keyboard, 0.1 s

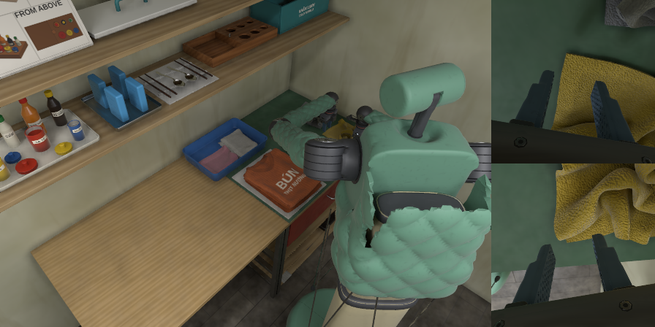R 647 1379 1562, 3 100 4, 57 -5 82, 40. L 492 1380 1693, 5 100 3, 70 -6 71, 40. Base. Camera 1440, 0 71 71, 100 0 0

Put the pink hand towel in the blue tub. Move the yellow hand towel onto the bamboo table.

R> d1 f2 L> f3
